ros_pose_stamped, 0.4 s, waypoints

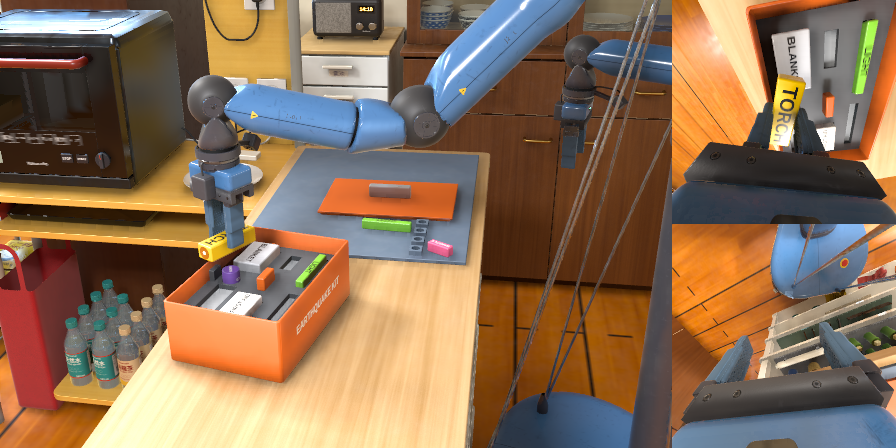R 145 -217 81, 0 0 -100, 0 100 0, 94. L 557 534 146, 0 0 -100, -97 26 0, 31. Base. Camera -122 1528 707, 40 -82 -42, -90 -43 -3
right_pose: {position: {x: 0.1451, y: -0.2173, z: 0.0807}, orientation: {x: 0.000, y: 1.000, z: -0.002, w: 0.000}}
right_gripper: {position: 0.0940}
left_pose: {position: {x: 0.5573, y: 0.5336, z: 0.1456}, orientation: {x: 0.608, y: -0.794, z: 0.000, w: 0.002}}
left_gripper: {position: 0.0312}
base: {forward: 0.0000, left: 0.0000, turn_left: 0.000}

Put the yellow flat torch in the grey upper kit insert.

right_pose: {position: {x: 0.1450, y: -0.2173, z: 0.0808}, orientation: {x: 0.000, y: 1.000, z: -0.002, w: 0.000}}
left_pose: {position: {x: 0.5356, y: 0.6131, z: 0.1371}, orientation: {x: 0.725, y: -0.689, z: 0.000, w: 0.002}}
left_gripper: {position: 0.0217}
base: {forward: 0.0000, left: 0.0002, turn_left: 0.000}
